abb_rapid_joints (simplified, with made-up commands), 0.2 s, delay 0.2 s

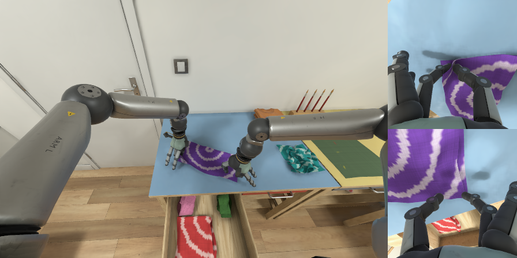R joints 101 46 -119 122 -64 -8 -83, 445 -200 816, 8 6 -99, -39 -92 -9, 36, tips 0 -27 145, 23 103 129, 0 26 147, -23 102 130. L joints 99 7 -122 76 -65 20 -54, 566 62 804, -8 4 -100, 83 -55 -9, 0, tips 0 10 143, 23 -87 141, 0 -6 147, -23 -86 141. Torso joints 680. Base. Camera 138 -4 1411, 73 -2 -69, -3 -100 0
T_ROB_R: MoveAbsJ [101.3,45.7,-118.5,122.4,-63.9,-7.7,-83.4], v10, fine, tool0;
T_ROB_R: g_MoveTo 35.7;
T_ROB_R: Set_thumb [0.0,-27.0,144.7];
T_ROB_R: Set_index [23.0,102.6,129.0];
T_ROB_R: Set_middle [0.0,26.4,146.8];
T_ROB_R: Set_ring [-23.0,102.2,129.6];
T_ROB_L: MoveAbsJ [99.1,7.1,-122.3,75.8,-65.2,19.7,-54.4], v10, fine, tool0;
T_ROB_L: g_MoveTo 0.0;
T_ROB_L: Set_thumb [0.0,9.6,143.4];
T_ROB_L: Set_index [23.0,-87.0,140.8];
T_ROB_L: Set_middle [0.0,-6.3,146.7];
T_ROB_L: Set_ring [-23.0,-85.7,141.0];
Set_torso [679.5];
Set_base [0.0,0.0,0.0];

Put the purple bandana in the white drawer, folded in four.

T_ROB_R: MoveAbsJ [102.1,44.2,-118.1,122.0,-65.8,-6.3,-81.7], v30, fine, tool0;
T_ROB_R: g_MoveTo 43.6;
T_ROB_R: Set_thumb [0.0,-31.3,144.6];
T_ROB_R: Set_index [23.0,102.9,128.6];
T_ROB_R: Set_middle [0.0,30.2,146.8];
T_ROB_R: Set_ring [-23.0,102.6,129.4];
T_ROB_L: MoveAbsJ [99.3,7.5,-122.0,76.8,-65.3,19.4,-53.9], v20, fine, tool0;
T_ROB_L: g_MoveTo 46.7;
T_ROB_L: Set_thumb [0.0,32.4,144.8];
T_ROB_L: Set_index [23.0,-101.8,129.8];
T_ROB_L: Set_middle [0.0,-31.0,146.4];
T_ROB_L: Set_ring [-23.0,-102.8,128.9];
Set_base [-0.1,0.0,0.0];
